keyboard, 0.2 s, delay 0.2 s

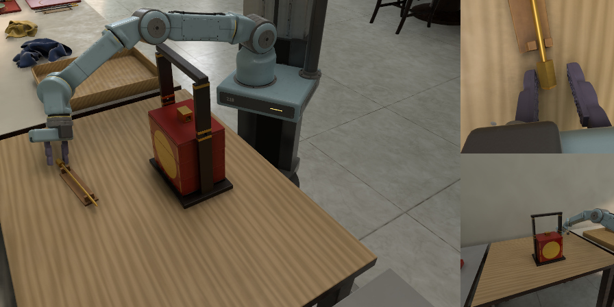R -464 654 826, 8 82 -57, -69 -37 -62, 30. Base. Camera 676, 0 61 79, 100 0 0

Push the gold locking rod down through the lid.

-
